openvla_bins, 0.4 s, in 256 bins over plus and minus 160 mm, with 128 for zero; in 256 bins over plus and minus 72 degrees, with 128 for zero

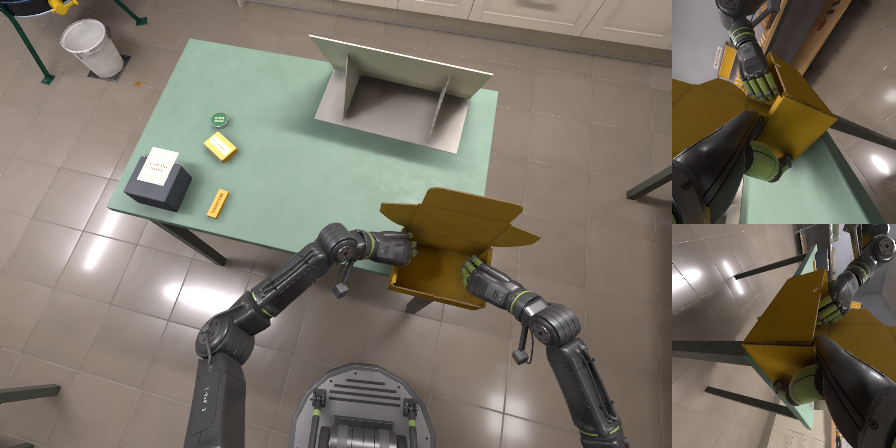R 343 120 881, 20 -28 94, -96 -26 13, 9, tips 15 35 124, 21 59 125, 4 59 125, -13 62 121, -27 67 109. L 150 70 901, 26 -2 96, -95 -19 26, 4, tips 15 -38 122, 22 -57 124, 4 -58 124, -13 -59 121, -27 -61 109. Base. Camera 909, -4 -34 -94

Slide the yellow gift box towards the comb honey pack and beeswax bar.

128 128 128 128 128 128 0 128 128 128 128 129 128 128 128 128 128 128 128 128 128 128 130 128 131 151 121 126 0 127 138 132 128 122 131 128 125 130 128 126 129 128 128 128 128 128 128
